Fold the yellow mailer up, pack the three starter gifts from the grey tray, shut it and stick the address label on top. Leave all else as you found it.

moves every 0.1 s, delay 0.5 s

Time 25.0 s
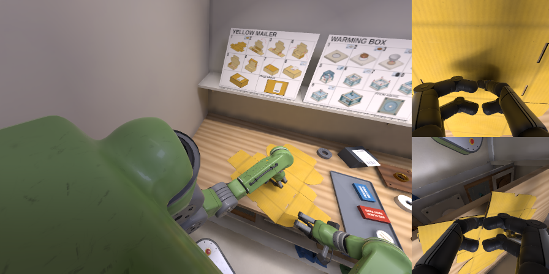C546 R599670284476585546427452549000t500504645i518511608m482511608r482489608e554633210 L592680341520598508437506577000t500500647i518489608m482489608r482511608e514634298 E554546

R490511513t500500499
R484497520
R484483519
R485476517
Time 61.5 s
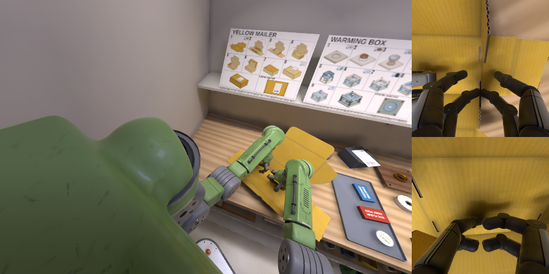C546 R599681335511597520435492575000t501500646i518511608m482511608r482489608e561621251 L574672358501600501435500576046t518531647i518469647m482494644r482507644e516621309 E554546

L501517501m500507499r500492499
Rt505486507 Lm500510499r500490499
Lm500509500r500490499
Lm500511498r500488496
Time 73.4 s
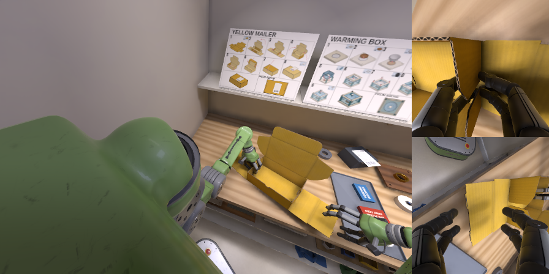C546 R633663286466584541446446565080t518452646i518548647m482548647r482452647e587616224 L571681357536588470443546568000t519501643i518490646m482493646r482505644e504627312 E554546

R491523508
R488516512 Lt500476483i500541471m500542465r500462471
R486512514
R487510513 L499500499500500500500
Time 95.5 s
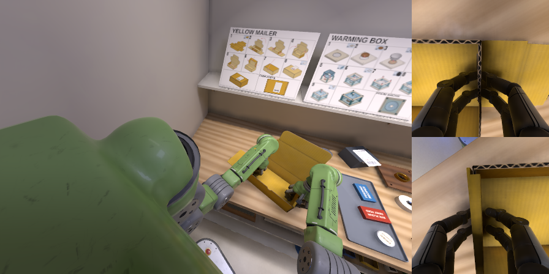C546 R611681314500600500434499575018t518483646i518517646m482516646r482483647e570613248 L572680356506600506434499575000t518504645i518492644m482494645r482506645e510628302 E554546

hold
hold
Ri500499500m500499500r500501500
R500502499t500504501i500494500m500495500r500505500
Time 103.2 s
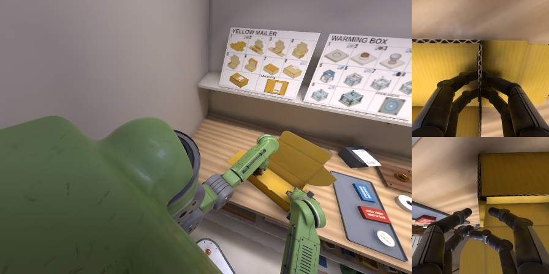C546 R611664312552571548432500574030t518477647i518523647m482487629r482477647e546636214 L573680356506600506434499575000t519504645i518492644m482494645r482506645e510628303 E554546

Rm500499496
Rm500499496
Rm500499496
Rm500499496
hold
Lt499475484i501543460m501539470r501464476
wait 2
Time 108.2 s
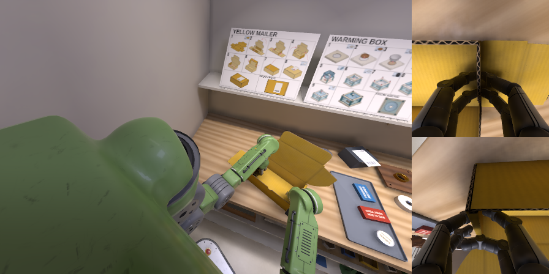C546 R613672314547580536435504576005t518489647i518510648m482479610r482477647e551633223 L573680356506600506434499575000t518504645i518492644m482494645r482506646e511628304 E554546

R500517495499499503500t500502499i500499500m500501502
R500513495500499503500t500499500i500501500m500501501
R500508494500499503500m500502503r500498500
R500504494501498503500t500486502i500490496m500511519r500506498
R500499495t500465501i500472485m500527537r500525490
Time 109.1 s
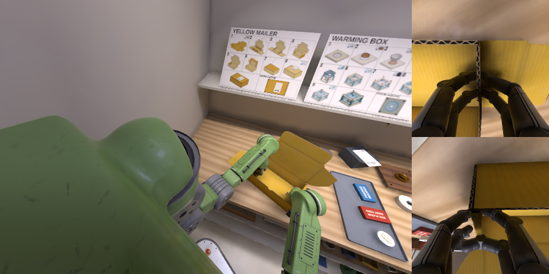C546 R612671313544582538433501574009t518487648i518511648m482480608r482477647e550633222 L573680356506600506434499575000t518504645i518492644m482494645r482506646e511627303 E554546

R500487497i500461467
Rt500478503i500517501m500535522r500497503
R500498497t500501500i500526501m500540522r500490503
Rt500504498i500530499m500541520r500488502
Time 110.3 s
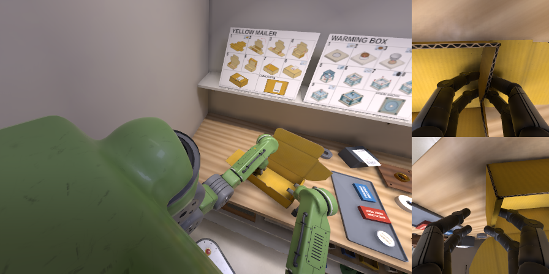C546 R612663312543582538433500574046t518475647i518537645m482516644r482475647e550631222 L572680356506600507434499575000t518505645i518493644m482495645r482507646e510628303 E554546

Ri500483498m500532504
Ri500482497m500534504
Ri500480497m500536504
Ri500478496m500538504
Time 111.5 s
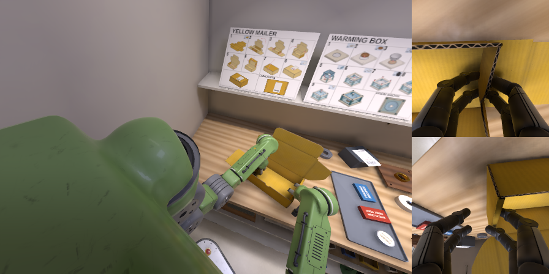C546 R612662312543582538434500575044t518475647i518535648m482517644r482475647e550631222 L572680356506600507434499575000t518505645i518493644m482495645r482507646e510628303 E554546

Ri500464488
Ri500462487
Ri500461486 Li501542462m501537471r501461472
Ri500460485
R497501501i500459485
Ri500458484
R497502501498497500500i500457483m500551501
R498507504495497505500i500456482
R498513506490496509500
R498516508488496511500
R498517509487496512500
R497518508487495513500
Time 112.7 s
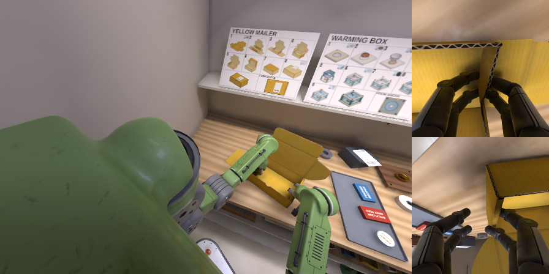C546 R612662312543582539434499575042t518475647i518533648m482516644r482475647e550631222 L572680356506600507434499575000t518505645i518493644m482495645r482507646e510628303 E554546

R497525507486495513500
R498531507485495514500i500467483
R499537507483496514500i500471484
R500542507483496515500i500475486m500563513
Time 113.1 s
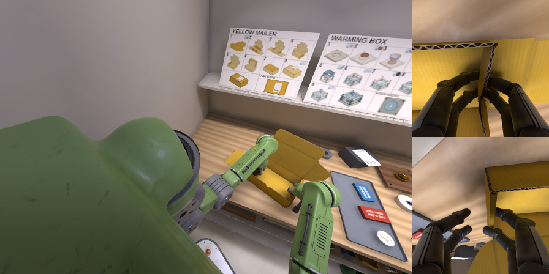C546 R613666314533589531433499575037t518475647i518528648m482510642r482475647e555627229 L572680356505600507434498575000t518505645i518493644m482495645r482508646e510628303 E554546

R501545506483496515500i500480488m500565517
R501542501486497511500i500487493
R505504504500500501500i500494497 L505504503500500501500i500542463r501460471
R505503502500500500500i500499500
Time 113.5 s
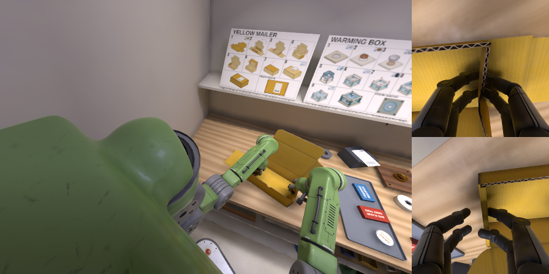C546 R614668319518597519431498572026t518475647i518517645m482501632r482475647e565618242 L573680357506600507433498575000t519505645i518493644m482495645r482508646e512628304 E554546

Ri500504503m500542517
Rt500501499i500510506m500485502 Lr501461472
Ri500513507m500469501
Rt500499500i500517506m500473500
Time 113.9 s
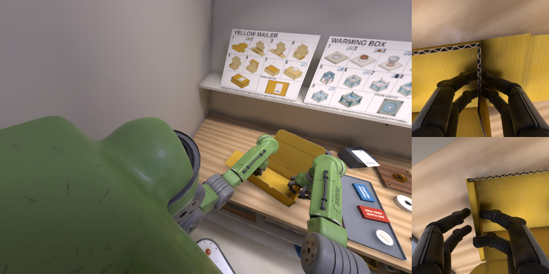C546 R615671323504600506429498570013t518475646i518504638m482497614r482475647e574607254 L574680357506600507433499575000t519505645i518493644m482495645r482507646e513628305 E554546

Ri500514504m500485499
Ri500510502
Rt500501500i500502501m500498499
R500502498t500501500i500500501m500498500
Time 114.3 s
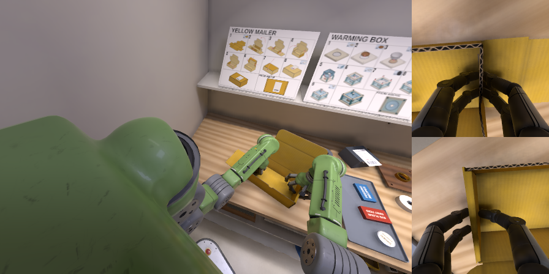C546 R613672321504600506429498570014t518476647i518506640m482553647r482475647e570607251 L571680356505600507433498574000t518505645i518493644m482495645r482507646e509627302 E554546

R499504497499500501500t500506499i500491498m500491498r500509498
R498506496498499501500t500503500i500499500m500498500r500503500
R498506495498499501500t500504499i500494499m500494499r500506499
R498507495t500499500i500503501m500501501r500499501
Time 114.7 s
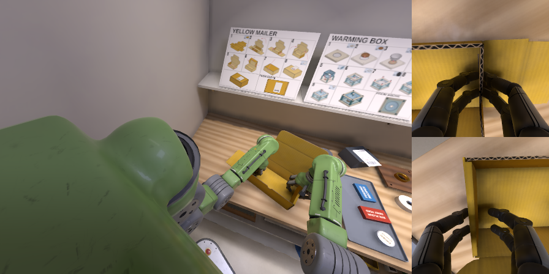C546 R614672322504600506429498570033t518475647i518523646m482526647r482475647e571607252 L572680356505600507433498574000t518505645i518493644m482495645r482507646e510628302 E554546

R498507495499500501500
R498506495498499501500
R499506496498499501500i500502500
R499506496
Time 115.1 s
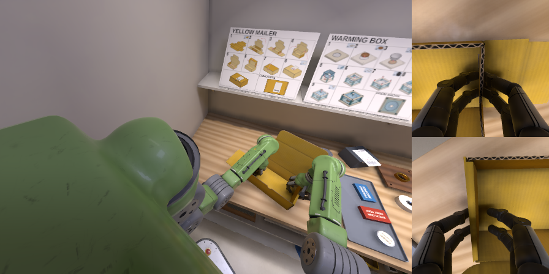C546 R613673321503600505428499570024t518479646i518519646m482521646r482479646e571607252 L572680356505600507433498574000t518505645i518493644m482495645r482507646e509628302 E554546

R498506495499500501500
R498504496 Lt500474483i500541464m500538470
R499502498499500500500
R500500498
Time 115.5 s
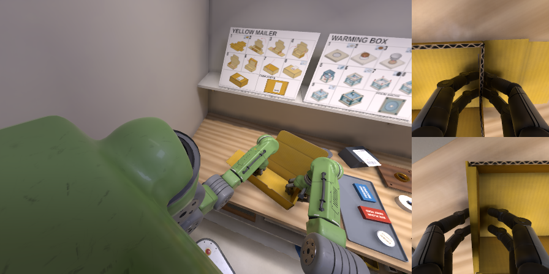C546 R613676319501600502428499569027t518478646i518521647m482522647r482478647e571608252 L572680356505600507433498574000t518505645i518493644m482495645r482507646e510628302 E554546

hold
hold
hold
hold
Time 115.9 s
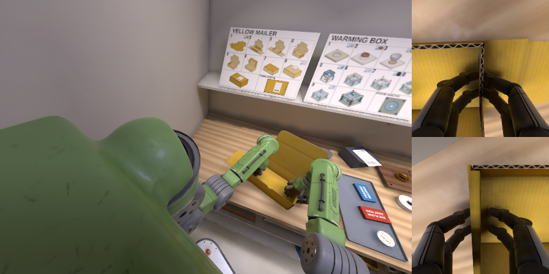C546 R612679318500600501428500569028t518478646i518522646m482522647r482478647e571609252 L572680356505600507433498574000t518505645i518493644m482495645r482507646e510628302 E554546

R499499499
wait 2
Rm500499500r500501500
Rt500504500i500495500m500495500r500505500
R501500499
Rt500504500m500495500r500505500
R501500499t500504500i500495500m500495500r500506500
R501500499500499501500t500504500i500495500m500495500r500505500
R501501499t500504500m500495500r500506500
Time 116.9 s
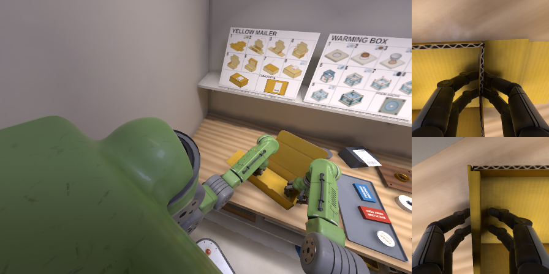C546 R612679318500600500428500569028t518478646i518522646m482522647r482478647e571608252 L572680356505600507433498574000t518505645i518493644m482495645r482507646e510628302 E554546

Rt500504501i500495500m500495500r500501500
R500500500t500504500i500495500m500495500
Rt500505500i500495500m500495500
Rt500501500i500500499m500497500r500500499
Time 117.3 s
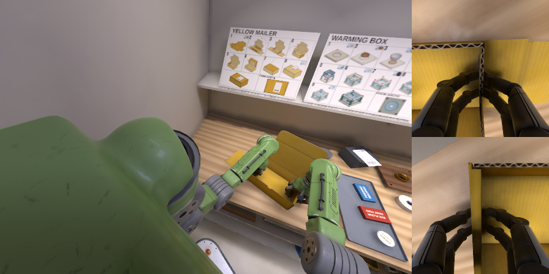C546 R612679318500600500428500569018t518483646i518517646m482516647r482484647e572608252 L572680356505600507433498574000t518505645i518493644m482495645r482507646e510628302 E554546

R500500499t500513494i500484492m500483491r500520491 Li500541465r500461471
Rt500524486i500468480m500468479r500536479
Rt500532479i500459469m500459467r500545468 Lt500480488i500533476m500531479r500468480
Ri500460470m500459468r500543469 Lt500493497i500513494m500512495r500488495
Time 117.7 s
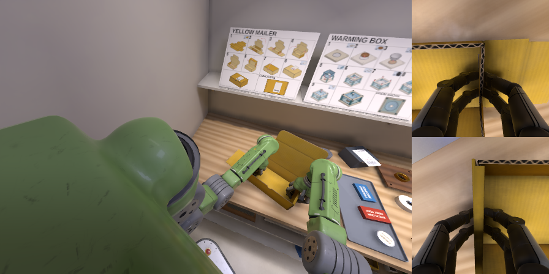C546 R613680318499600500427500568009t518487647i518512647m482511647r482486647e572608253 L572680356505600507433498574000t518505645i518493644m482495645r482507646e509628302 E554546

Rt500530481r500542470 Lt500501500i500500501m500500501r500500501
Lt500501500i500499500m500499500r500501500
Lt500502499i500499499m500499499r500501499
Lt500502500i500499499m500499499r500502499
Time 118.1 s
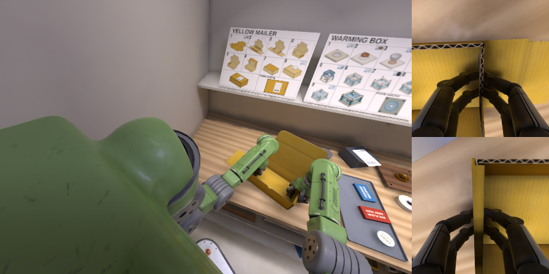C546 R613680318499600500427500568004t518489646i518509645m482508646r482488646e573608253 L572680356505600507433498574000t518505645i518493644m482495645r482507646e509628302 E554546

Lt500506500i500494500m500494500r500507500
Lt500514501i500485502m500485501r500514500
Lt500521501i500481502m500481501r500517500
Lt500527501i500478502m500480501r500518500
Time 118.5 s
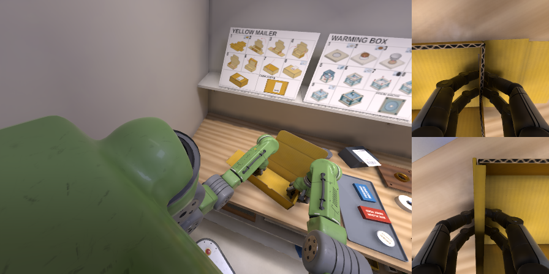C546 R613680318499600500427500568003t518490646i518509645m482507646r482489646e573608253 L572680356505600507433498574001t518507645i518491645m482492646r482509647e509628302 E554546

Lt500520500i500473501m500481500r500518500
Lt500516500i500467499m500481500r500518500
Lt500512500i500465497m500483500r500517500
Li500470496
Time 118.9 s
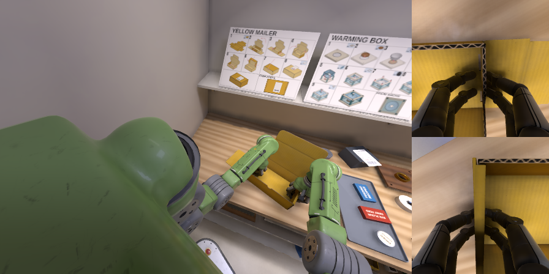C546 R613680318499600500427500568003t518490646i518509645m482508646r482489646e572608253 L572680356505600507433498575018t518517646i518483645m482484646r482518646e509628302 E554546

L500500499500500500500t500504500i500480497
Li500500501
Li500514503
Li500519503
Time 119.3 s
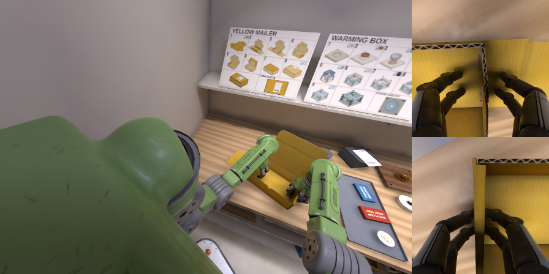C546 R613680318499600500427500568003t518490646i518509645m482507646r482489646e572608253 L572680356505600507433498575079t518544646i518449645m482458647r482542647e509628302 E554546

L499496499i500514502
L497481499498498501500i500511501
L496463499496497502500i500505501
L495454499496496502500i500502500
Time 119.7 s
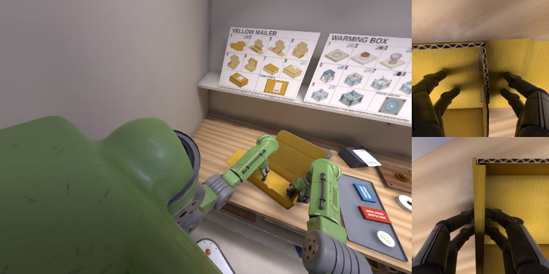C546 R613680318499600500427500568003t518490646i518509645m482508646r482489646e572608253 L572680356505600507433498575098t518548646i518434644m482453647r482548647e509628302 E554546

L493456501495496502500
L486466511492497498500i500499500
L479477522489499492500
L473488529487500488500
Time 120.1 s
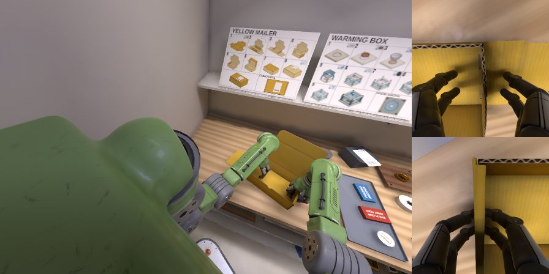C546 R613680318499600500427500568003t518490646i518509645m482508646r482489646e572608253 L571675356504600505432499573080t518548646i518452646m482453647r482548647e510626303 E554546

L470496532486500487500
L469504532486500486500
L470508531487500486500
L471510529487500487500
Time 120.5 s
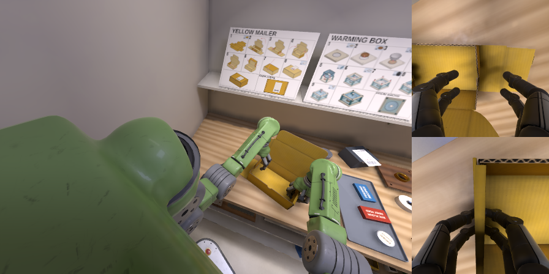C546 R613680318499600500427500568003t518490645i518509645m482508646r482489646e572608253 L567659359506600496429507570080t518548646i518452646m482452647r482548647e510617307 E554546

L474510526489499488500
L483506517493499492500
L492501506
L498499500500500499500
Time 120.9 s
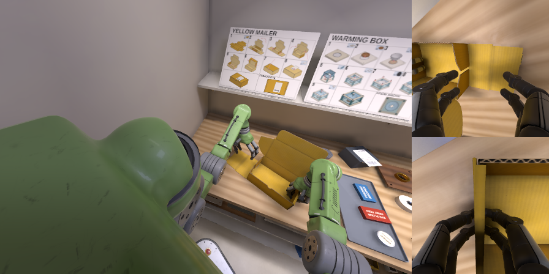C546 R613680318499600500427500568003t518490645i518509645m482508646r482489646e573608253 L555659372525594475433535566080t518548646i518452646m482452647r482548647e504613318 E554546

hold
hold
hold
hold
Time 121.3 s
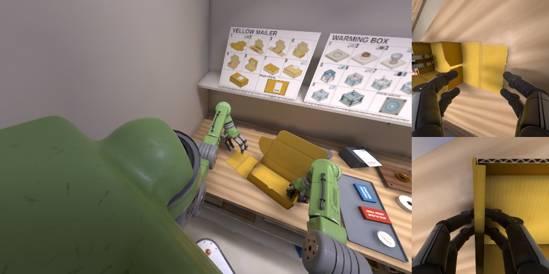C546 R613680318499600500427500568003t518490645i518509645m482508646r482489646e573608252 L547662381538584462440554559080t518548646i518452646m482452647r482548647e498610330 E554546

hold
L499498497
L499497496
L499498496
Ri500460471m500459467r500541471
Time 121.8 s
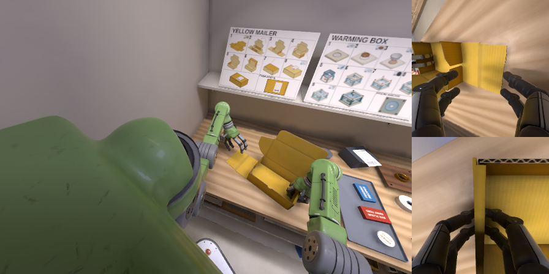C546 R613680318499600500427500568003t518490645i518509645m482507646r482489646e572608253 L546662382539584462440554559080t518548646i518452646m482452647r482548647e498610331 E554546

hold
hold
R501498498504500503500 L501499500
R502498496508500507500 L502498501500500501500
